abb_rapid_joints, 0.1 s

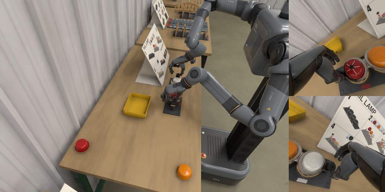R joints 86 48 -100 111 -134 70 -72, 487 -63 74, -1 1 -100, 98 -20 -1, 45, tips 16 13 124, 26 74 124, 6 74 124, -13 41 67. L joints 1 39 -30 126 5 -79 53, 490 212 75, 0 0 -100, -99 -15 0, 43, tips 17 -14 124, 26 -74 124, 6 -74 125, -13 -40 66. Torso joints 705. Base. Camera 487 961 767, 15 -72 -68, -97 -23 3
T_ROB_R: MoveAbsJ [85.7,48.4,-99.9,111.2,-134.4,69.6,-71.7], vmax, fine, tool0;
T_ROB_R: g_MoveTo 44.8;
T_ROB_R: Set_thumb [16.3,12.8,123.7];
T_ROB_R: Set_index [26.0,74.1,124.3];
T_ROB_R: Set_middle [5.6,74.0,124.3];
T_ROB_R: Set_ring [-13.1,40.5,66.7];
T_ROB_L: MoveAbsJ [0.7,39.4,-30.1,125.5,5.1,-79.1,52.9], vmax, fine, tool0;
T_ROB_L: g_MoveTo 43.2;
T_ROB_L: Set_thumb [16.6,-14.3,123.8];
T_ROB_L: Set_index [26.0,-74.1,124.5];
T_ROB_L: Set_middle [5.6,-73.9,124.6];
T_ROB_L: Set_ring [-13.1,-40.1,66.3];
Set_torso [705.0];
Set_base [0.0,0.0,0.0];

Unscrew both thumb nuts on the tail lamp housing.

T_ROB_R: MoveAbsJ [85.6,48.4,-99.9,108.5,-134.1,67.9,-73.6], vmax, fine, tool0;
T_ROB_R: g_MoveTo 37.4;
T_ROB_R: Set_thumb [16.7,20.7,123.6];
T_ROB_R: Set_index [25.6,74.0,124.3];
T_ROB_R: Set_middle [5.6,73.2,124.3];
T_ROB_R: Set_ring [-13.2,40.5,66.9];
T_ROB_L: MoveAbsJ [3.2,38.7,-29.7,122.6,6.4,-78.5,52.1], vmax, fine, tool0;
T_ROB_L: g_MoveTo 37.4;
T_ROB_L: Set_thumb [16.8,-20.6,123.8];
T_ROB_L: Set_index [26.0,-74.7,124.5];
T_ROB_L: Set_middle [5.6,-74.0,124.5];
T_ROB_L: Set_ring [-13.2,-40.1,65.8];
Set_base [-0.1,0.0,-0.1];
